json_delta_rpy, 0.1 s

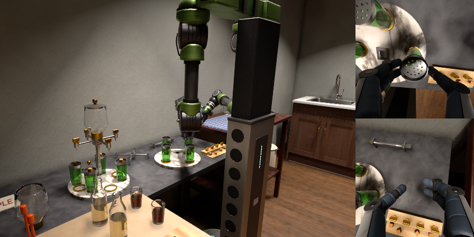R 409 -250 173, 48 13 -87, 26 -96 0, 34, tips 0 -26 146, 12 25 147, -12 25 146. L 338 -70 133, 1 0 -100, 1 -100 0, 50, tips 0 33 145, 12 -34 147, -12 -34 147. Base. Camera -645 1049 608, 68 -70 -23, -71 -70 2

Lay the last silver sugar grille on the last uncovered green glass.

{"left": {"position": {"x": 0.1, "y": 0.0, "z": -2.2}, "grip": 0.28}}
